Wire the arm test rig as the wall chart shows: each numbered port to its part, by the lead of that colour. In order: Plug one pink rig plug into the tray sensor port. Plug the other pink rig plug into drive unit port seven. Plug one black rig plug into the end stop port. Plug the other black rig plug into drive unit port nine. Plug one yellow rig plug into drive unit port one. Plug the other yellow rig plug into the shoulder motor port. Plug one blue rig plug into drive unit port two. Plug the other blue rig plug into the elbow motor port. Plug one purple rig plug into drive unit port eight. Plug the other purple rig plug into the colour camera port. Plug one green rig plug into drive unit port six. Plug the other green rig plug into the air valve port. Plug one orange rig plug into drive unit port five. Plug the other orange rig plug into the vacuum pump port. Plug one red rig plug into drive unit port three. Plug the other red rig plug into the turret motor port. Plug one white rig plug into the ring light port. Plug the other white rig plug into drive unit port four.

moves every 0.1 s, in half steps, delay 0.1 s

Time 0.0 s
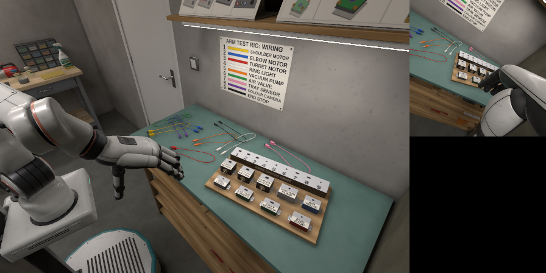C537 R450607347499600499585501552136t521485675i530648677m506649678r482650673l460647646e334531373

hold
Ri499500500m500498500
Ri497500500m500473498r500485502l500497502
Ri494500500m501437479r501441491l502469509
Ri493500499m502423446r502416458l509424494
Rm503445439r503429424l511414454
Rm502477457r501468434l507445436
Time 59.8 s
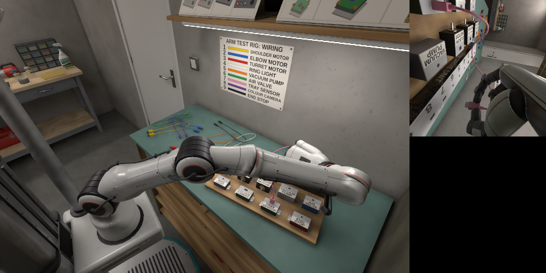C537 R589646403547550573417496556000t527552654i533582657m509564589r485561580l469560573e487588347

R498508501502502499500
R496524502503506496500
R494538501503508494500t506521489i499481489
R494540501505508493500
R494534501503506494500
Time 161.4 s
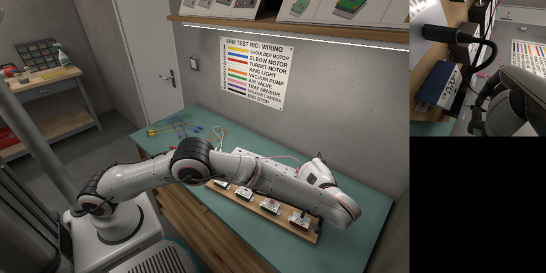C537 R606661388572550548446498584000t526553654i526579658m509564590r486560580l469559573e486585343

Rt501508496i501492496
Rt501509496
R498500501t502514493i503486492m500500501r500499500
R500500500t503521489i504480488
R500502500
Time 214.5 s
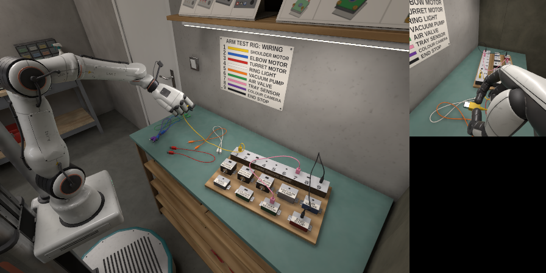C537 R468624479538585537570500429000t526551654i529582657m509564589r486561579l469560572e370539387

R495502507498562501500
R495504507499564503500
R497506506499564503500
R497504506501562502500
R498504505503562501500
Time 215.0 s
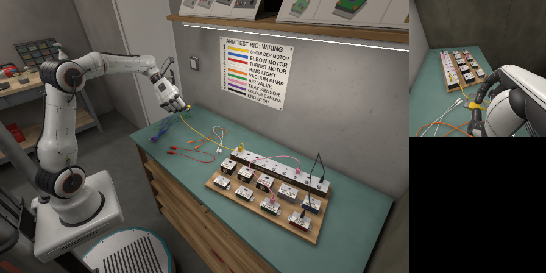C537 R468624480552585510518501402000t526551654i529582657m509564589r486561579l469560572e380549411

R500504504511562499500
R499504503519560497500
R497502499527554495500
R498500496537550497500
R499498494543544500500
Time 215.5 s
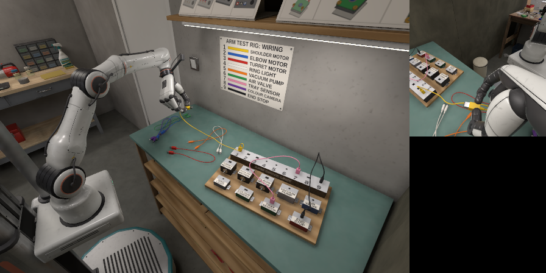C537 R468624480555583494464518409000t526551654i529582657m509564589r486561579l469560572e391561425

R501496493548540509500t505519491
R501496493549536520500
R503494492551532528500
R504492491550528531500
R506490490552526531500
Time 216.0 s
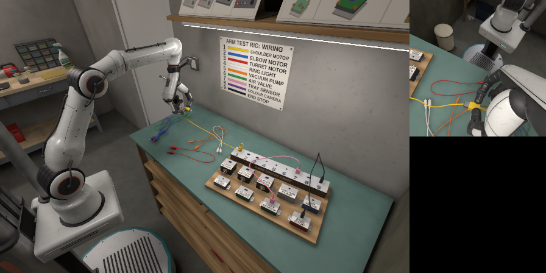C537 R468624480544589512430543442000t527551654i530582657m509564589r486561579l469560572e395556416

R507488487554524530500
R510480481556522525500
R518468475558524520500
R532454466558526520500
R551448451552530522500
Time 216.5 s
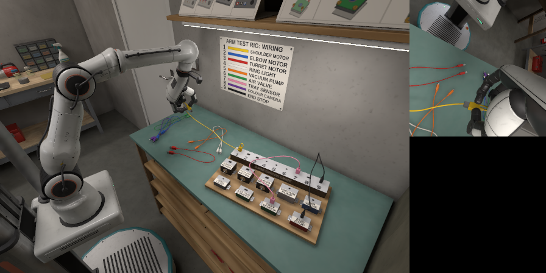C537 R471619477531583546411542484000t527551654i530582657m509564589r486561579l469560572e396549398

R571448438543534530500
R586460426535534536500
R594476420528536542500
R596490416526536534500
R594498413530534518500
